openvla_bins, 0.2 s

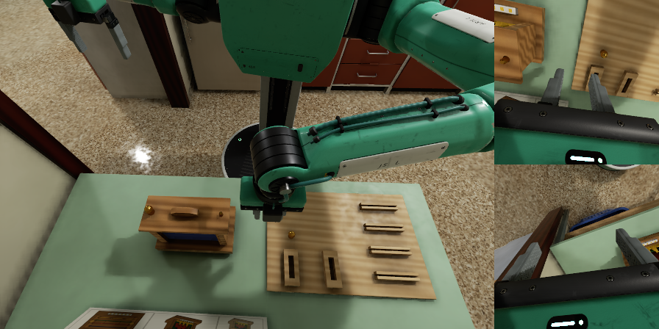R -341 -273 557, 2 53 85, 97 20 -15, 110. L 46 105 502, 1 53 85, 100 3 -4, 37. Base. Camera 656, -2 -53 -85

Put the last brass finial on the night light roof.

128 128 128 128 128 128 255 159 139 144 128 128 128 86 128 128 128
